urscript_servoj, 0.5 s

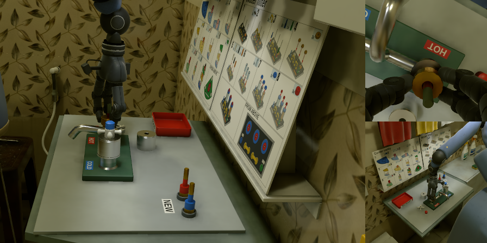R joints 129 13 -109 128 -59 25 76, 503 65 96, -1 -1 -100, -63 78 0, 30, tips 0 -27 176, 15 25 178, -15 26 178. Torso joints 505. Camera 816 -1072 510, -9 94 -33, 99 13 10
servoj([2.2581, 0.2320, -1.9076, 2.2372, -1.0268, 0.4369, 1.3241])
rq_move(205)
set_thumb([0.000, -0.027, 0.176])
set_index([0.015, 0.025, 0.178])
set_middle([-0.015, 0.026, 0.178])
set_torso([0.505])

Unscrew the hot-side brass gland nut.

servoj([2.3003, 0.2107, -1.9527, 2.2374, -0.9697, 0.4393, 0.3578])
rq_move(229)
set_thumb([0.000, -0.005, 0.168])
set_index([0.015, 0.009, 0.172])
set_middle([-0.015, 0.007, 0.172])
